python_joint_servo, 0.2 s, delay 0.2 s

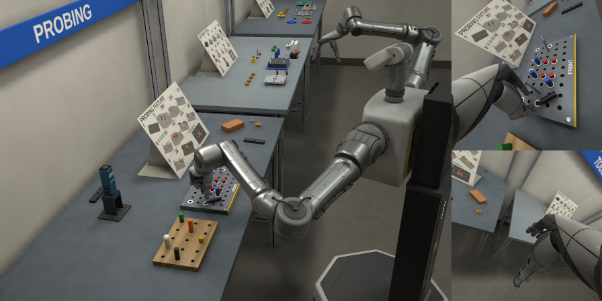R joints 9 110 18 122 98 -72 41, 509 -442 298, 0 0 -100, 100 0 0, 104, tips 9 -10 133, 25 112 135, 7 113 135, -11 113 131. L joints 6 79 8 113 89 -70 -6, 539 504 74, 0 0 -100, -86 51 0, 13, tips 15 -30 134, 16 -72 135, 7 -47 80, -11 -44 71. Torso joints 585. Base. Camera -357 1548 1000, 53 -70 -48, -81 -58 -5
right.servo_j([0.154, 1.926, 0.322, 2.126, 1.719, -1.256, 0.715])
right.gripper.move(0.104)
right.move_thumb(0.009, -0.010, 0.133)
right.move_index(0.025, 0.112, 0.135)
right.move_middle(0.007, 0.113, 0.135)
right.move_ring(-0.011, 0.113, 0.131)
left.servo_j([0.106, 1.377, 0.145, 1.979, 1.554, -1.229, -0.110])
left.gripper.move(0.013)
left.move_thumb(0.015, -0.030, 0.134)
left.move_index(0.016, -0.072, 0.135)
left.move_middle(0.007, -0.047, 0.080)
left.move_ring(-0.011, -0.044, 0.071)
torso.move(0.585)
base.move(0.000, 0.000, 0.000)

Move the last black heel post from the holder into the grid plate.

right.servo_j([0.154, 1.927, 0.322, 2.126, 1.719, -1.255, 0.715])
left.servo_j([-0.012, 1.420, 0.336, 1.882, 1.644, -1.288, -0.198])
left.gripper.move(0.015)
left.move_thumb(0.015, -0.029, 0.134)
left.move_middle(0.007, -0.047, 0.079)
